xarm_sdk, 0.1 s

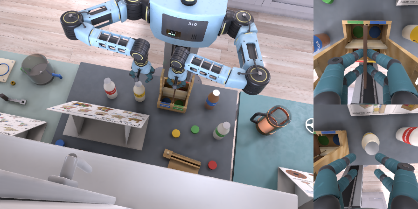R 305 -150 207, 1 0 -100, -2 -100 0, 36, tips 19 -26 131, 19 26 131, -19 26 131, -19 -26 131. L 293 16 186, 0 2 -100, -1 -100 -2, 0, tips 19 7 130, 19 -8 130, -19 -8 130, -19 7 130. Base. Camera 861 25 1286, -37 -7 -93, -21 98 1
right.set_servo_cartesian([305.5, -150.2, 206.8, -180.0, -0.3, -1.0])
right.set_gripper_position(272)
right.move_thumb(18.6, -26.0, 131.3)
right.move_index(18.6, 26.0, 131.3)
right.move_middle(-18.6, 26.0, 131.3)
right.move_ring(-18.6, -26.2, 131.3)
left.set_servo_cartesian([293.0, 15.7, 185.8, -178.7, 0.2, -0.5])
left.set_gripper_position(0)
left.move_thumb(18.6, 6.8, 130.1)
left.move_index(18.6, -8.5, 130.3)
left.move_middle(-18.6, -8.4, 130.4)
left.move_ring(-18.6, 6.8, 130.2)
base.move(0.0, 0.0, 0.0)

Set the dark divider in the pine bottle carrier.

right.move_index(18.6, 26.2, 131.3)
right.move_middle(-18.6, 26.2, 131.3)
left.set_servo_cartesian([292.8, 15.7, 179.4, -178.7, 0.1, -0.5])
left.set_gripper_position(2)
left.move_thumb(18.6, -16.4, 117.0)
left.move_index(18.6, 29.2, 99.6)
left.move_middle(-18.6, 29.5, 99.5)
left.move_ring(-18.6, -28.6, 101.7)
base.move(0.1, 0.0, 0.0)
